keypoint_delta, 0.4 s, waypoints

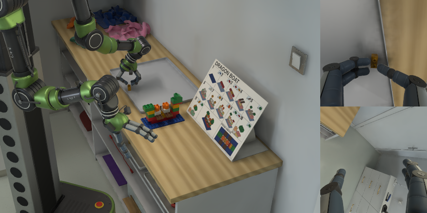R -72 1032 1282, 68 66 -31, 60 -75 -27, 126, tips 0 -75 146, 12 74 147, -12 74 147. L -162 1311 2145, 0 100 0, -99 0 -13, 14, tips 0 16 129, 12 -15 131, -12 -15 131. Base. Camera 2106, 0 56 83, 100 0 0

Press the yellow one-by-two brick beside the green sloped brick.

R500500500i500500500m500500500 L499511499507500503498499502t500501500i500500500m500499500 B500500500
